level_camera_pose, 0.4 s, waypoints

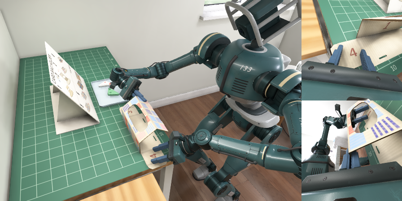R -20 600 786, 66 22 -71, -53 82 -24, 2. L 35 681 541, -83 55 10, 12 0 99, 49. Base. Camera 698, 2 60 80, 100 -3 0
R495650447566522429447582476002 L509670385417555510512500599049 B500500500

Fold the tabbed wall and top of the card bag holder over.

R495657446554533422418544462000 L509673385418557509511501599049
